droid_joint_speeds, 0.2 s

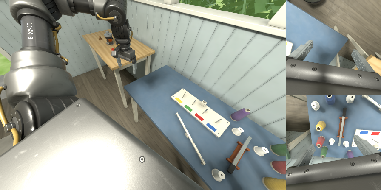R joints -35 128 40 118 -73 26 146, 434 -413 303, 0 0 -100, 0 100 0, 110. L joints 135 52 -132 113 -76 23 144, 459 406 279, 0 0 -100, 0 100 0, 110. Torso joints 710. Base. Head 35 52. Camera 112 42 639, 50 36 -79, 58 -82 0

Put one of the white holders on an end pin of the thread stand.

[0.00, -0.01, -0.01, -0.01, 0.00, 0.00, -0.02, 0.00, 0.00, -0.01, 0.00, 0.00, 0.00, 0.00, 0.01, 0.00, 0.000, 0.001, 0.000, -0.32, 0.00, 0.00]
